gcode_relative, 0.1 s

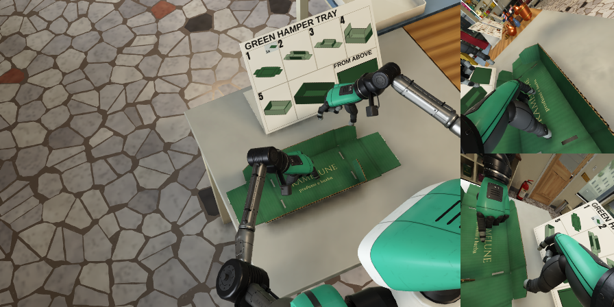R 660 -126 109, 3 5 -100, 59 81 6, 49, tips 15 3 124, 15 91 125, 6 43 74, -10 40 66, -21 39 59. L 558 33 15, 2 2 -100, -2 100 2, 60, tips 14 2 126, 14 -101 125, 6 -45 63, -10 -42 56, -22 -42 51. Base. Camera -138 341 1327, 55 -10 -83, -35 -93 -12

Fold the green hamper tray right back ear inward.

T1 G91 G1 X12.5 Y-1.5 Z-6.5 A0.0 B0.0 C1.9 S48.5
T2 G91 G1 X0.0 Y0.0 Z0.0 A0.0 B0.0 C0.0 S44.8
